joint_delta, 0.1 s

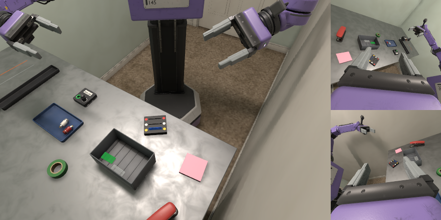R joints 147 97 42 97 0 -82 143, 488 -366 1104, 37 90 -23, 87 -42 -24, 94. L joints 140 44 33 92 35 -54 125, 585 129 1124, 24 -90 -36, -85 -38 37, 80. Torso joints 712. Camera 1022 9 1443, -61 -3 -80, 0 100 -4

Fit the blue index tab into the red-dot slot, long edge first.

R500500500499501500500500 L442419512457478503459490
